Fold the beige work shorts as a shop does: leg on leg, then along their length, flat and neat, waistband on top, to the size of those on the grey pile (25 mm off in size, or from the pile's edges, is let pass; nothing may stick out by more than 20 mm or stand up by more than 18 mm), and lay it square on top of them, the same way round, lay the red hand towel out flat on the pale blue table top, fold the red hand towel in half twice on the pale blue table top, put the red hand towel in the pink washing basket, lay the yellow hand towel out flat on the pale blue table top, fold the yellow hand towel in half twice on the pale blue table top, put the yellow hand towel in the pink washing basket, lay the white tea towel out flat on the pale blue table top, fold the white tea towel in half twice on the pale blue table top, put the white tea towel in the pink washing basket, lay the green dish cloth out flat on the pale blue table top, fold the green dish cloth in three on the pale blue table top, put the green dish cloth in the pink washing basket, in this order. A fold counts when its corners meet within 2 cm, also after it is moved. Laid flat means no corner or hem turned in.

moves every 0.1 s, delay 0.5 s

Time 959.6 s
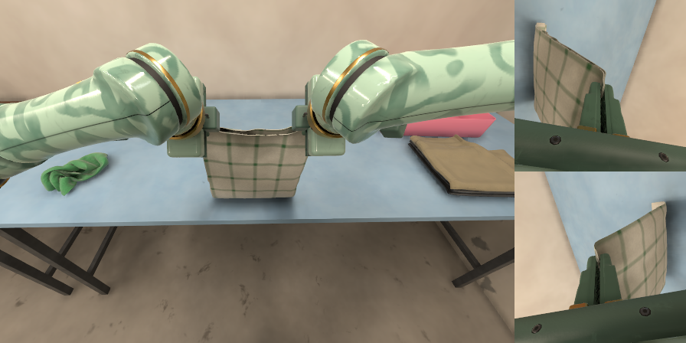C545 R523556338499568573500573432002e595515292 L473558337499568573499427568003e404542298 E500545

hold
hold
hold
L500500499
hold
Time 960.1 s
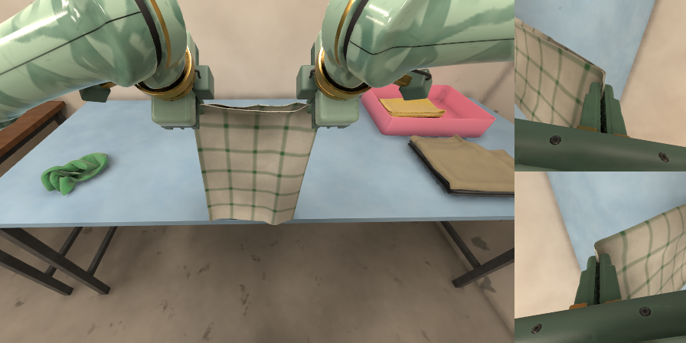C545 R523547337499570571500571430002e595509290 L473549337500571571499429571003e405533297 E500545

hold
hold
hold
hold
hold
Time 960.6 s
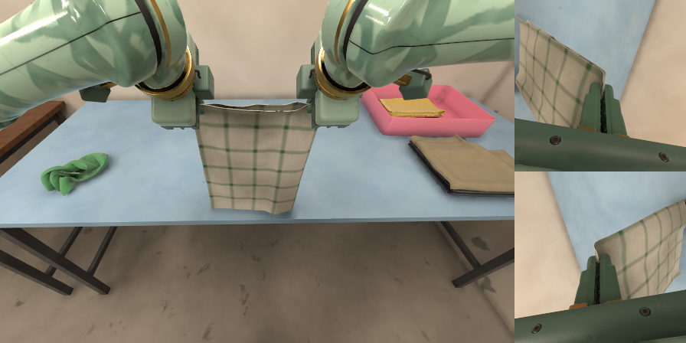C545 R523547337499570571500571430002e595509290 L473549336500571571499429571003e405533297 E500545

hold
hold
hold
hold
hold
